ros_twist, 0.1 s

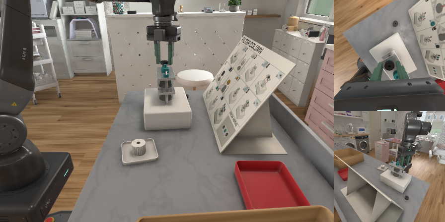R 516 281 199, 0 -1 -100, 93 -36 0, 37. Base. Camera 547 -520 413, -3 88 -47, 100 2 -2

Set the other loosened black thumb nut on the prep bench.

twist: {linear: {x: 0.000, y: 0.002, z: 0.008}, angular: {x: 0.01, y: 0.03, z: -0.49}}
gripper: {position: 0.000}
cmd_vel: {linear: {x: 0.000, y: 0.000}, angular: {z: 0.00}}
